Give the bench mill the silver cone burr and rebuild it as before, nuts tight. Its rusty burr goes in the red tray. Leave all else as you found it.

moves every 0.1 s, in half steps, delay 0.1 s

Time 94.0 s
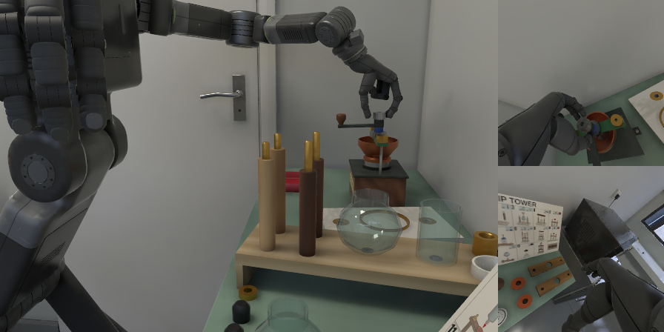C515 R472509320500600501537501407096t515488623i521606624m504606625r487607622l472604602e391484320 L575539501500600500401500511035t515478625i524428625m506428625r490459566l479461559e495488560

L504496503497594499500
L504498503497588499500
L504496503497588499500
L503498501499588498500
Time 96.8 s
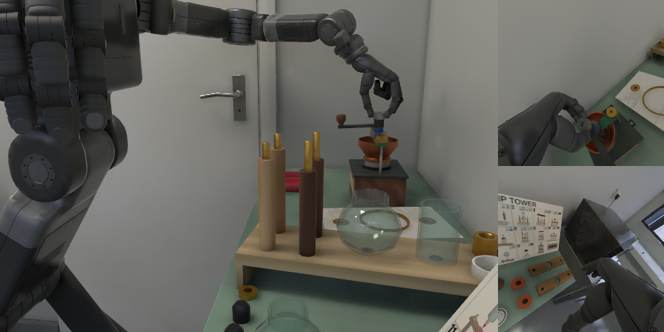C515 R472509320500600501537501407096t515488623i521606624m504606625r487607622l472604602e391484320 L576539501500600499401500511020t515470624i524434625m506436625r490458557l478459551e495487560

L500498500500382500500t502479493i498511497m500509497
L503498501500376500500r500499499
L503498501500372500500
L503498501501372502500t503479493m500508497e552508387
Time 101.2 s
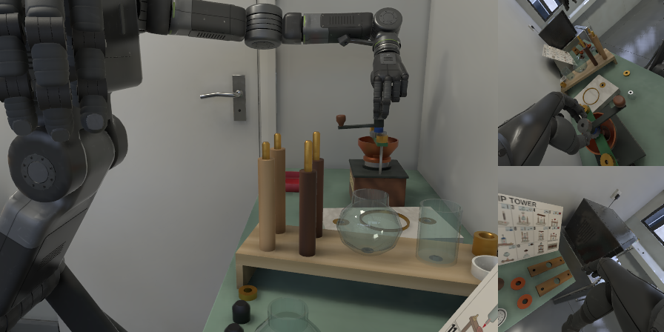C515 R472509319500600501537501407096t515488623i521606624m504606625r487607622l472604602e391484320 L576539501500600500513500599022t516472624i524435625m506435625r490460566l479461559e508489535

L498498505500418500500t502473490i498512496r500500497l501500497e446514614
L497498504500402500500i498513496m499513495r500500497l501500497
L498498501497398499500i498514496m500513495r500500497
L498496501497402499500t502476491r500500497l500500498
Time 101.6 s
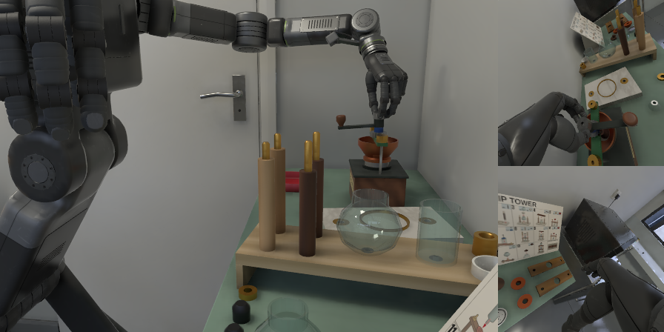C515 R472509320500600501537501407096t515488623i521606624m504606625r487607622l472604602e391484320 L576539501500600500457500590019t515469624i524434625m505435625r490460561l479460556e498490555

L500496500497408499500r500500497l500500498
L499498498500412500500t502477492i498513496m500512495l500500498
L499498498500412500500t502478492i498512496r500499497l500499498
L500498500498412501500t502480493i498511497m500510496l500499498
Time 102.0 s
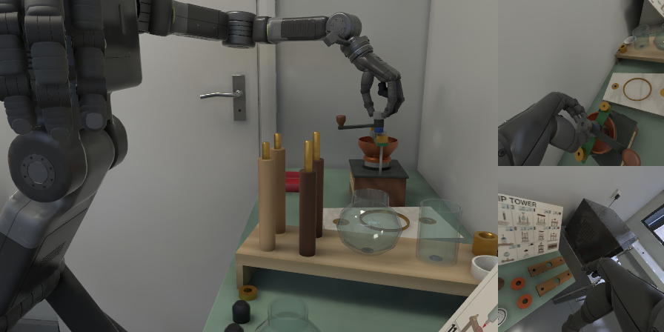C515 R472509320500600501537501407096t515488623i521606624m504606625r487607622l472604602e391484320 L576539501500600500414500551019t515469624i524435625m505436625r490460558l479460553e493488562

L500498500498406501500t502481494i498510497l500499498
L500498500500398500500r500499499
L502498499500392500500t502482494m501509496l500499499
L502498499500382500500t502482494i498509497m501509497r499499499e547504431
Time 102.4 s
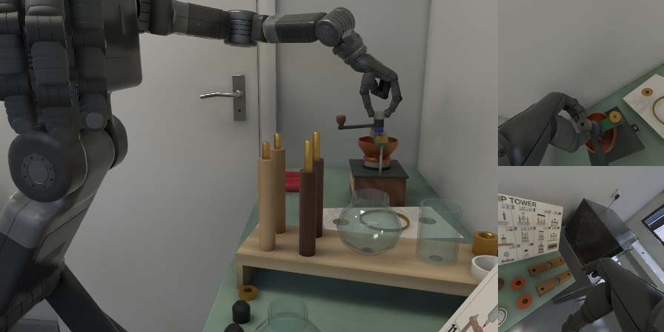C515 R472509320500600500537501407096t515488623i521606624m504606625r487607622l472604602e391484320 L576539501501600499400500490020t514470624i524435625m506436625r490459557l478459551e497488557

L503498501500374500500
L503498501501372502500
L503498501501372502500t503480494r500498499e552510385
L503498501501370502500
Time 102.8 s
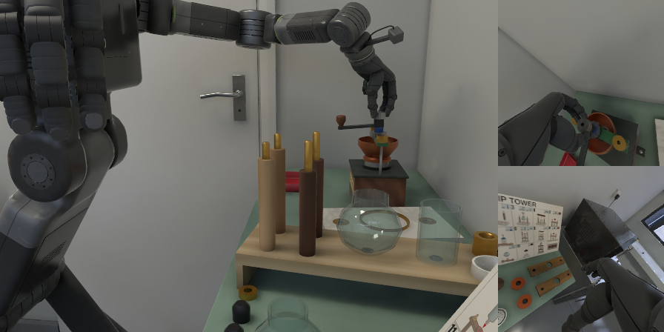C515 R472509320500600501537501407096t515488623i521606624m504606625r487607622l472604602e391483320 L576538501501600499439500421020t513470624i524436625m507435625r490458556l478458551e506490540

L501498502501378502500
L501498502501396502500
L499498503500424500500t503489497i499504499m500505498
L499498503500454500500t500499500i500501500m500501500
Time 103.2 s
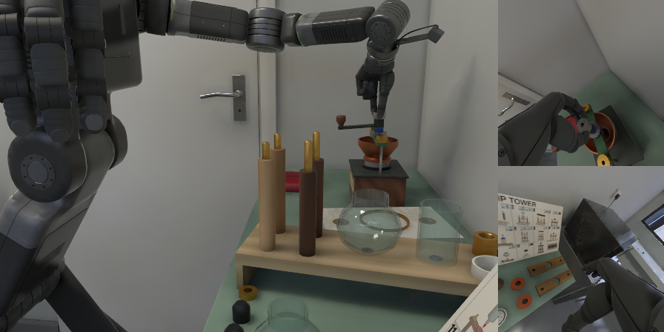C515 R472509319500600501537501407096t515488623i521606624m504606625r487607622l472604602e391484320 L576538501501600501503501400020t513470624i524436625m507435625r490457556l478458551e512491519

L499498503498480501500t500501500i500499500m500499500
Lt500502500i500499500m500499500
L499500503t501502500i500498500m500498500
L499500503500500500500t501502500i500497500m500498500
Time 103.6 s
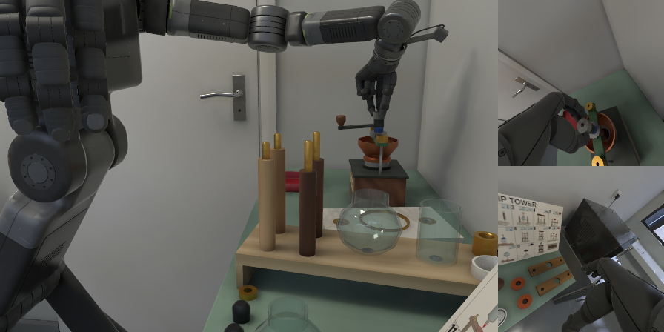C515 R472509320500600501537501407096t515488623i521606624m504606625r487607622l472604602e391483320 L576538501500600500512500401025t512473624i524434625m507433626r490457556l478458551e512490516

Lt501505500i500494500m500495500r500502502l500501501
L498500501500502500500t502505500r500501503l500501503
L498500501500524500500i499497500r500502506l500501503e498496528
L497498504500552500500r500501504l501502506
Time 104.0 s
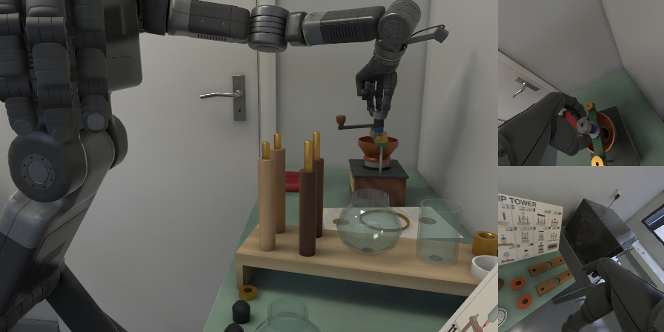C515 R472509319500600501537501407096t515488623i521606624m504606625r487607622l472604602e391484320 L576538500501600500508500400035t514478624i524428625m507428626r490458559l478459553e512490517

L498498505500586500500t501500500r500503504
L498498505498610501500r500502504l500500503
L497498504500622500500l500500502e464490619
L496498502499626498500
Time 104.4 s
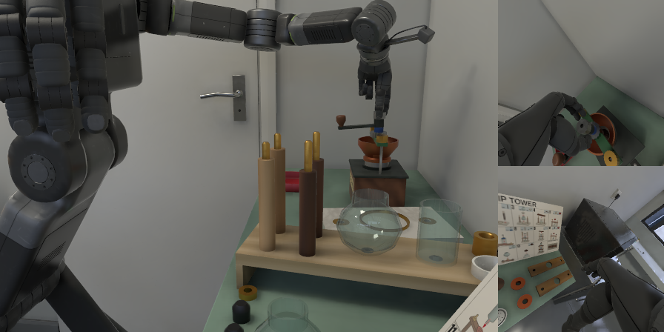C515 R472509320500600501537501407096t515488623i521606624m504606625r487607622l472604602e391484320 L576539501500600500446500416035t515478624i524428625m507428626r490461564l478460558e507490537

L496498500499626498500r500499501
L496498502498628501500r500499501l501500501e444490602
L499498503498624501500r500499501
L502496504497616499500e456484565
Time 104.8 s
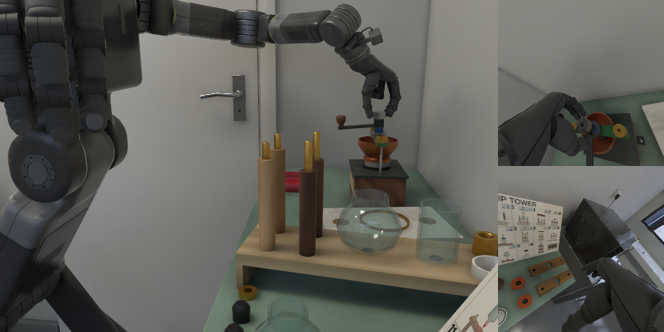C515 R472509320500600501537501407096t515488623i521606624m504606625r487607622l472604602e391484320 L576539501500600500402500483035t515478624i524428625m507428626r490460565l479461559e498488556

L501498502497608499500
L504496503497596499500
L504498503497590499500
L504496503497586499500
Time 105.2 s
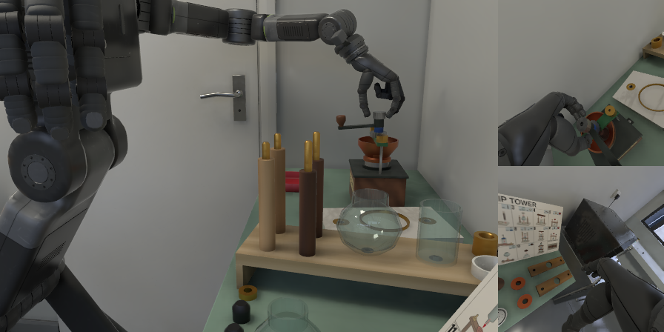C515 R472509320500600501537501407096t515488623i521606624m504606625r487607622l472604602e391484320 L576538501500600500411500546035t515478624i524428625m507428626r490460566l479461560e493487562

L504498503499588498500
L503498501499588498500
L503498501499594498500
L500500500500602500500
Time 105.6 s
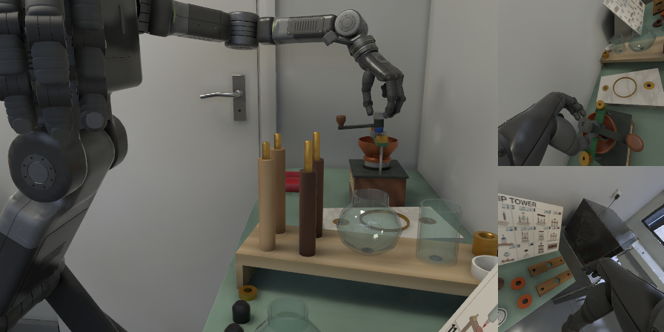C515 R472509320500600500537501407096t515488623i521606624m504606625r487607622l472604602e391484320 L576538501500600499451500587035t515478624i524428625m507428626r490460566l479461560e497490556

L500500500500604500500
L500500500500596500500
L500498500499574498500t500496500i500503500m500505499
L498496501500546500500t500495500i500509500m500506499
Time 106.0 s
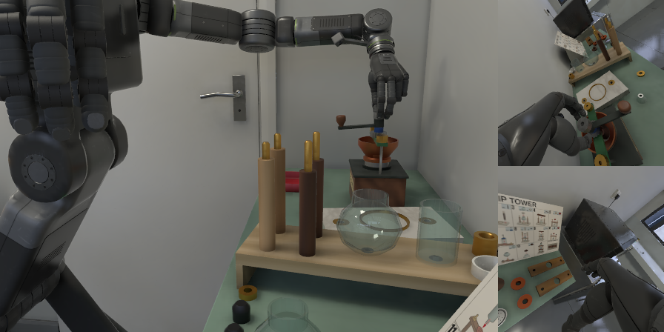C515 R472509320500600500537501407096t515488623i521606624m504606625r487607622l472604602e391484320 L577539501499600499510501600034t515477624i524429625m507429626r490460566l479461560e508489537

L496498502502520499500i500504500m500506500
L497498504502506499500t500496500i500504500m500505500
Lt500499500m499500500
Lt501488497i499506499m500504498r500500499l500500499
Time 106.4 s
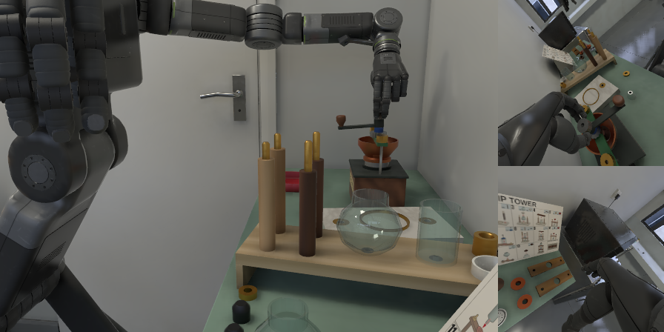C515 R472509320500600501537501407096t515488623i521606624m504606625r487607622l472604602e391484320 L576538501500600499519501598024t515473625i524434625m506434625r490460566l479461560e509488532

L500500504502490499500t502478493i499510497m499509496r500500497l500500497
L502500504502466499500t502477492i499511496m500511495
L499498503500438500500t502477492i498513496m499512495r500500497e460512598
L499498503498414501500t502475491i498514496m500513495r500500497l501499498
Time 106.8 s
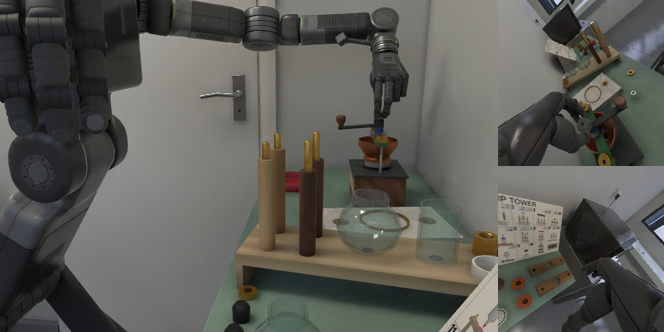C515 R472509319500600501537501407096t515488623i521606624m504606625r487607622l472604602e391484320 L576539501500600500500500600020t516470624i524436625m506435624r490460563l479461557e506490541

L499496503498398501500l501499498
L499496503497398499500r500500497l501499498
L499496503499402498500t502476491i497513496r500500497l500500498
L498498501499410498500t502478492i497511496m499511495l500500498
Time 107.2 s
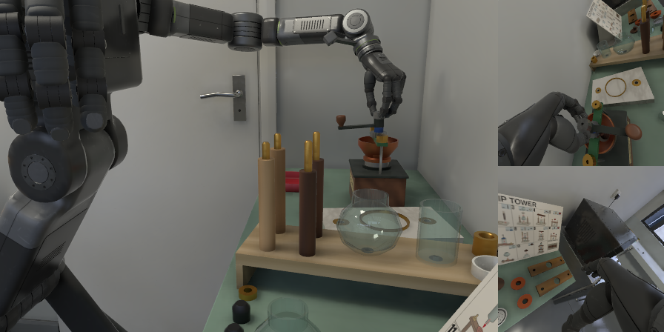C515 R472509320500600501537501407096t515488623i521606624m504606625r487607622l472604602e391484320 L576538501500600500441500580020t515470624i524436625m507435625r490460559l479460554e496490558

L500498500499412498500t502480493m499511496r500499498l500500498
L500498500499412498500t502481494i498510497m499510497l500499498
L501498502498410501500r500499499
L501498502498404501500t502481494i499510497r499499499
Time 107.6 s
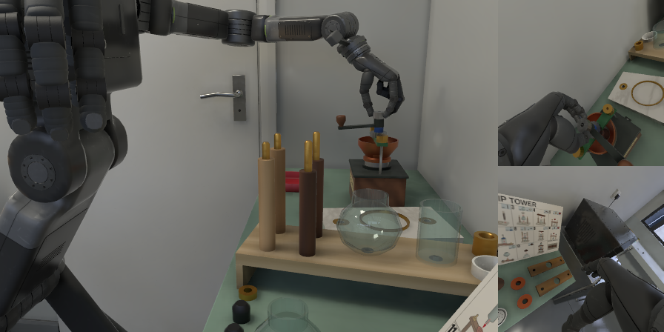C515 R472509320500600501537501407096t515488623i521606624m504606625r487607622l472604602e391484320 L576538501500600499406501535020t515471624i523436625m506435625r491459557l479459552e493487561

L501498502500396500500t502482494i499510497m499509496l500499499
L501498502500386500500t501483495r499499499
L501498502500378500500i498509497m500508497r500499499
L503498501500372500500m500508497r500498499e554506408
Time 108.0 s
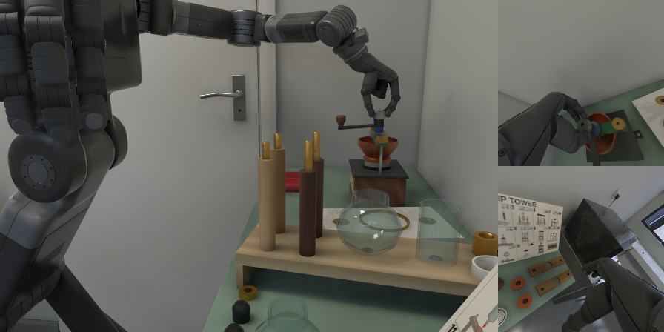C515 R472509320500600501537501407096t515488623i521606624m504606625r487607622l472604602e391484320 L576538501501600499406500465020t515471624i524437625m506436625r490458556l478458551e500488553

L501498502501372502500
L501498502501372502500t502481494
L501498502501372502500
L501498502500384500500e533500383
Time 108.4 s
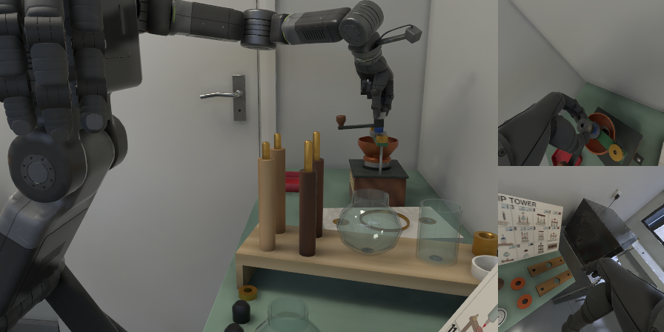C515 R472509319500600501537501407096t515488623i521606624m504606625r487607622l472604602e391484320 L576538501501600500463500407020t514472624i523437625m506436625r490457556l478458551e509490532

L499498503500402500500t503482495i499507498
L499498503500432500500t501492498i500503499m500504499
L499498503500464500500t500501500i500499500m500501500
L499498503500488500500m500499500
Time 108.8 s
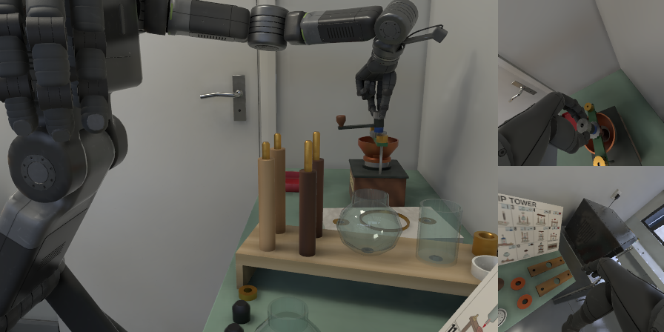C515 R472509319500600501537501407096t515488623i521606624m504606625r487607622l472604602e391484320 L576538501501600501511500401022t513472624i524436625m506435625r490457556l478458551e512490517

Lt500502500i500498500m500498500
L498498501498500501500t500502500i500498500m500498500
Lt501504500i500496500m500496500
Lt501504500i500495500m500496500r500502503l501502502
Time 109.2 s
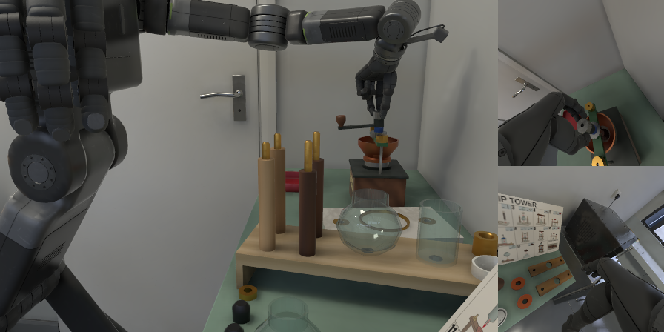C515 R472509320500600501537501407096t515488623i521606624m504606625r487607622l472604602e391484320 L576538501500600500512500401027t513475624i524434625m506432625r490457556l478458551e512489516

L499500503500508500500m500496500l500501503
L499500503500534500500t501502500i500497500r500502507l501502506
L500500504500566500500r500501504l500501504
L498498505499596498500t501500500e480500602
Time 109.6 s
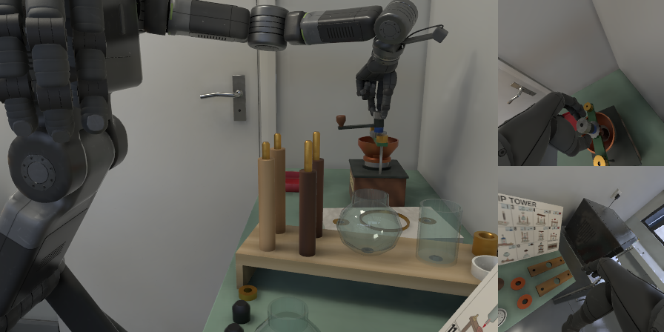C515 R472509319500600501537501407096t515488623i521606624m504606625r487607622l472604602e391484320 L577538500500600500492500400035t514478624i524429625m506429625r490459562l479460556e511490522

L497498504499616498500r500500502l500500502
L495498503500626500500e457488624
L496498502500628500500r500500502
L496498502500628500500r500500502l500500502
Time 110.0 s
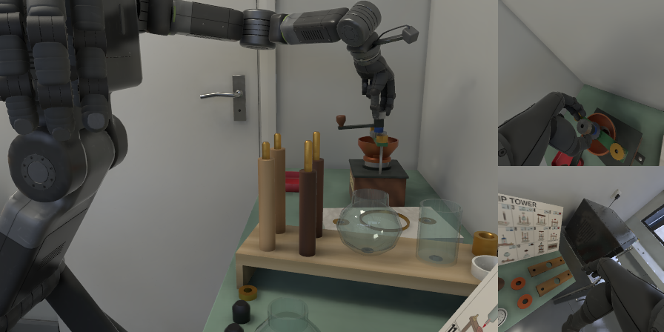C515 R472509320500600501537501407096t515488623i521606624m504606625r487607622l472604602e391483320 L576538501500600500424500435034t515478624i524429625m506428625r490459564l478460558e504489544

L498498501498626501500r500500502e445490595
L499498503497620499500
L501496502497612499500e462482556
L501498502497602499500
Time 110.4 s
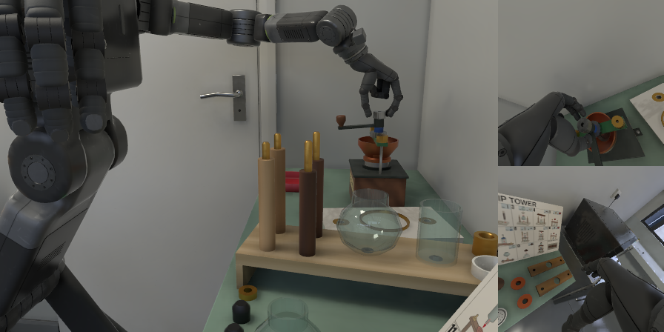C515 R472509320500600501537501407096t515488623i521606624m504606625r487607622l472604602e391484320 L576538501500600500400500508034t515478624i524429625m506428625r490459566l478460560e495487559

L504496503497594499500l501501500
L504498503497588499500
L504498503497586499500
L503500501499588498500
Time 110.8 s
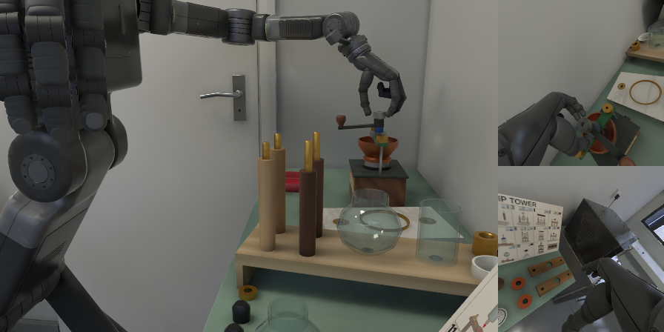C515 R472509320500600501537501407096t515488623i521606624m504606625r487607622l472604602e391484320 L576538501500600499422500563034t515478624i524429625m506428625r490459566l479461560e494487561

L503498501500590500500
L500498500500598500500
L500500500500604500500
L500500500499602498500
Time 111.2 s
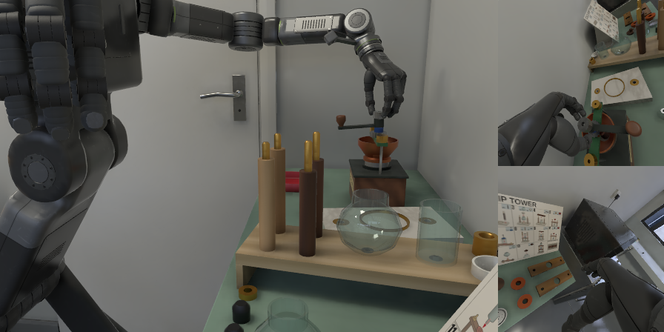C515 R472509320500600500537501407096t515488623i521606624m504606625r487607622l472604602e391484320 L576538501499600500474500596034t515478624i524429625m506428625r490459566l479461560e501491550

L502498499499588498500m500501500
L500498500500564500500t500496500i500504500m500505500
L498498501502534499500
L497498504502512499500t500496500m500505500
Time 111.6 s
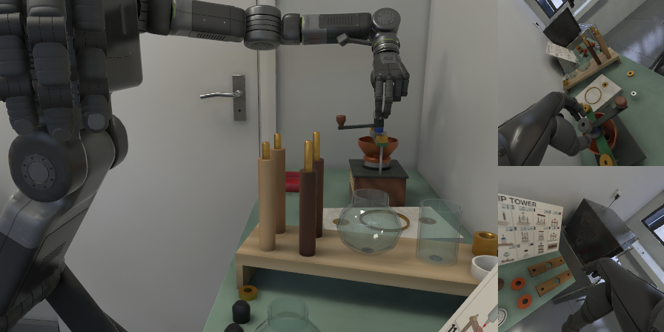C515 R473509319500600501537501407096t515488623i521606624m504606625r487607622l472604602e391484320 L577538500499600499518501598029t515475624i524432625m506432625r490459566l479461560e509488532

Lt500496500i500504500m500505500
hold
Lt500496500i500504500
L500500504502482499500t501495499i500501500m500503499
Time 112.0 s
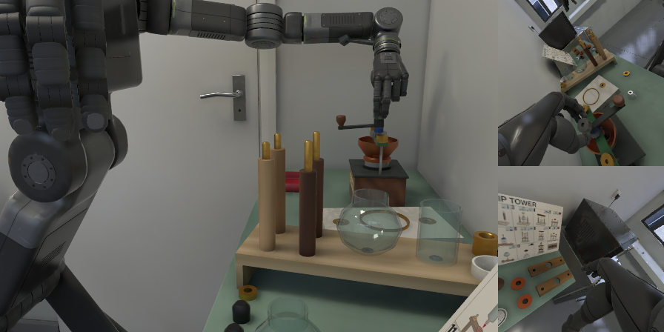C515 R472509320500600501537501407096t515488623i521606624m504606625r487607622l472604602e391484320 L576538501500600499519501598023t515473624i524434625m506435626r490459566l479461560e509488532

L500500504502456499500t501486496i499505498m500507496r500500498l500499498
L498498505500428500500t502477492i498509497m499511495r500500497l501500497e450518610
L497498504498406501500t502476491i498512496m499512494
L496496502497396499500t502476491i498513496m499513495r500500497l501500497
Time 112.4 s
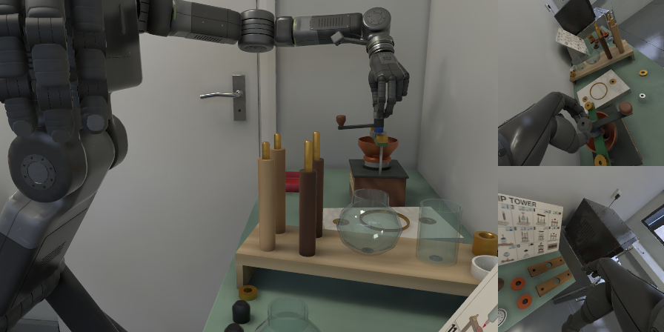C515 R472509320500600501537501407096t515488623i521606624m504606625r487607622l472604602e391483320 L576538501499600500479500598019t515470623i524434625m506437625r490460563l479461557e502491548

L498496501497398499500t503476491i498514496m500514495r500500497e448488582
L497496499497406499500l500500498
L497496499498412501500t502477492m500513495r500500497l500500498
L497496499500412500500t502479492i499512496m499511495l500500498
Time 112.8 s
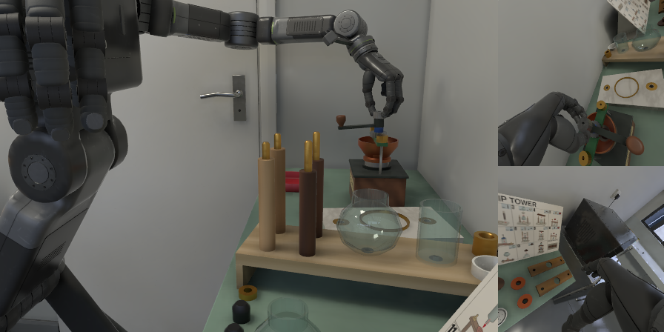C515 R472509320500600501537501407096t515488623i521606624m504606625r487607622l472604602e391484320 L576538501500600499426500567019t515470624i523435625m506437625r490460560l479461555e494488561

L499498498500412500500t502481494i499511497m499510496r500499497l500499498
L499498498500408500500t502483494i499509497l500499498
L499498498500402500500t502484495m500509496
L501498497500392500500i498508498m500508497r499499498l500499499
